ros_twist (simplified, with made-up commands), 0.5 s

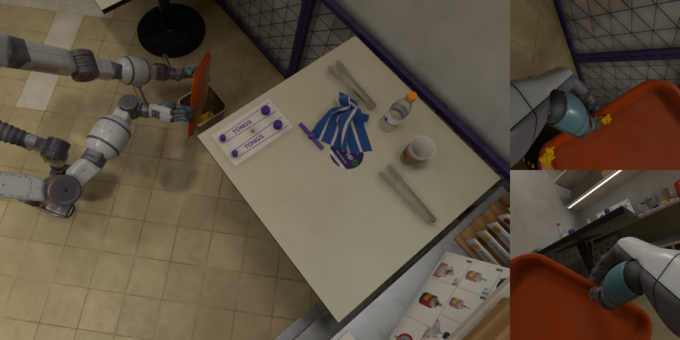R 717 413 591, 72 58 -39, 70 -59 41, 0, tips 21 53 151, 32 73 152, 9 72 152. L 653 735 356, 90 -35 27, -44 -74 50, 0, tips 22 -55 151, 33 -74 154, 8 -73 152. Base. Camera 1148 -233 1884, -6 33 -94, 96 27 3

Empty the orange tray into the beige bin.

right_twist: {linear: {x: -0.016, y: 0.004, z: 0.002}, angular: {x: 0.01, y: -0.12, z: 0.13}}
right_gripper: {position: 0.000}
right_thumb: {thumb_x: 0.000, thumb_y: 0.000, thumb_z: 0.000}
right_index: {index_x: 0.000, index_y: 0.000, index_z: 0.000}
right_middle: {middle_x: 0.000, middle_y: 0.000, middle_z: 0.000}
left_twist: {linear: {x: -0.026, y: -0.008, z: -0.007}, angular: {x: 0.01, y: -0.13, z: 0.13}}
left_gripper: {position: 0.000}
left_thumb: {thumb_x: 0.000, thumb_y: 0.000, thumb_z: 0.000}
left_index: {index_x: 0.000, index_y: 0.000, index_z: 0.000}
left_middle: {middle_x: 0.000, middle_y: 0.000, middle_z: 0.000}
cmd_vel: {linear: {x: 0.000, y: 0.000}, angular: {z: 0.000}}
